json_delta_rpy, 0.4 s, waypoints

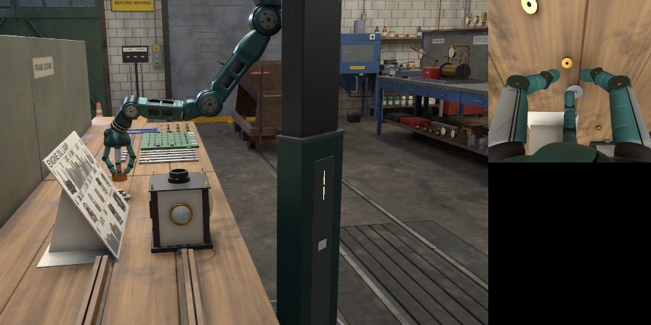R 434 392 85, -1 -1 -100, -91 -42 1, 35, tips 0 -26 153, 23 13 153, -23 13 152. Base. Camera -1067 1308 517, 67 -70 -23, -72 -69 -1

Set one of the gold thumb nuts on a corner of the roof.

{"arm": {"position": {"x": 7.4, "y": -1.5, "z": -3.0}, "rotation": {"roll": 0.3, "pitch": -0.6, "yaw": -0.1}, "thumb": {"thumb_x": 0.0, "thumb_y": -0.2, "thumb_z": 0.1}, "index": {"index_x": 0.2, "index_y": 0.4, "index_z": 0.1}, "middle": {"middle_x": -0.2, "middle_y": 0.4, "middle_z": 0.1}}}
